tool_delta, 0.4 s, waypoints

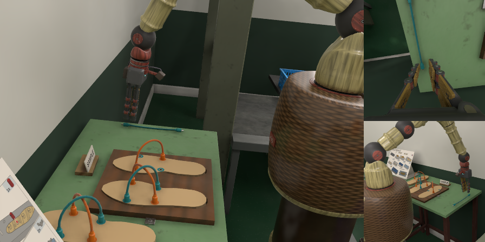R -133 528 1222, -11 99 2, -16 0 -99, 26. Camera 589, 4 41 91, 100 -9 0

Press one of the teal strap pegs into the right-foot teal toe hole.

R499488517499500486500
